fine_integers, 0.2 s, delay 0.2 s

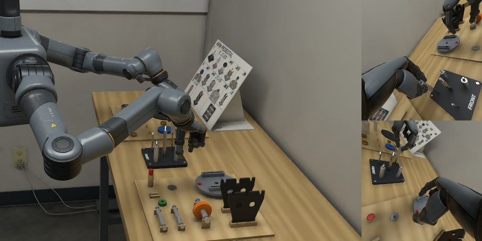R 498 -354 994, -1 0 -100, 89 47 -1, 32, tips 17 13 123, 26 79 125, 6 44 75, -13 40 67. L 566 -109 1000, 1 -3 -100, -74 67 -3, 5, tips 17 -34 123, 24 -57 125, 6 -55 125, -14 -43 56. Base. Camera -206 -1660 1723, 42 82 -39, 90 -43 6
49832,-35414,99366,-16198,-26810,7,3164,1682,1326,12346,2645,7888,12501,560,4391,7513,-1309,4007,6670,56601,-10923,99964,-12683,28715,-500,537,1736,-3402,12302,2438,-5692,12460,560,-5484,12456,-1354,-4250,5608,0,0,0

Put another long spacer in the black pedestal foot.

49823,-35402,99378,-16198,-26813,10,3158,1723,1279,12369,2674,7907,12504,560,4391,7542,-1310,4010,6665,56648,-10941,99446,-12683,28714,-498,0,1795,-4785,11826,2339,-4987,12217,560,-4700,12044,-1333,-4182,5671,0,1,2
